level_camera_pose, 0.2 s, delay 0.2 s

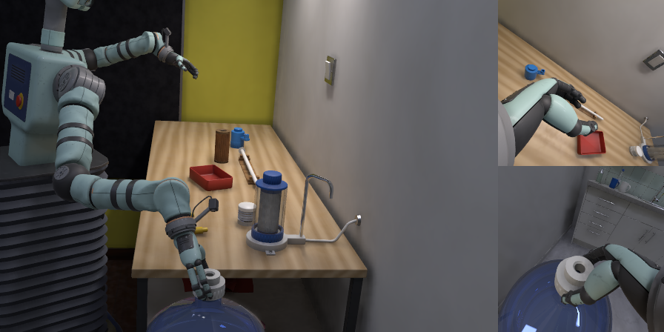R -44 584 993, 44 90 2, 2 2 -100, 58, tips 12 6 105, 18 76 106, 4 76 105. L -194 295 1982, 46 32 -83, -72 -42 -56, 37, tips 13 -15 104, 18 -64 105, 3 -64 105. Base. Camera 640, 2 31 95, 100 -7 0
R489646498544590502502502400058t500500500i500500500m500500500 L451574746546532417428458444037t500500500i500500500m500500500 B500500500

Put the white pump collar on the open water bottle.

R489650499544590502502502400043t504542488i498473497m500485498 L452574746546532417428458444037
